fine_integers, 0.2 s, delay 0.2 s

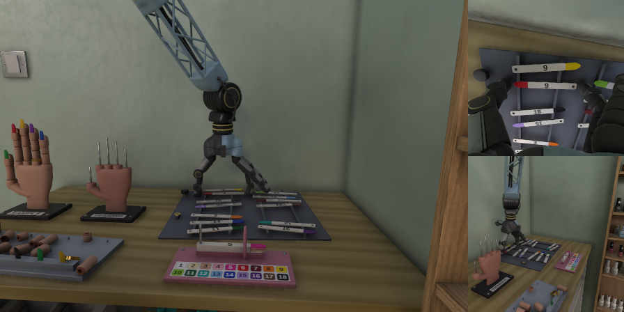R 681 -517 29, 8 -3 -100, -15 -99 2, 132, tips 0 -80 176, 30 124 157, 0 76 179, -30 125 157. Base. Camera -134 -397 284, 97 -18 -18, -18 -98 0
68110,-51722,2886,31085,-2308,1335,13239,0,-7951,17577,3034,12448,15699,0,7618,17850,-3034,12501,15650,0,0,0

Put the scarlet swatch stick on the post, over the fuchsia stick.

68104,-51717,2876,31082,-2308,1333,10818,0,-7251,17777,3034,12484,15637,0,6681,18034,-3034,12584,15567,-10,0,-1
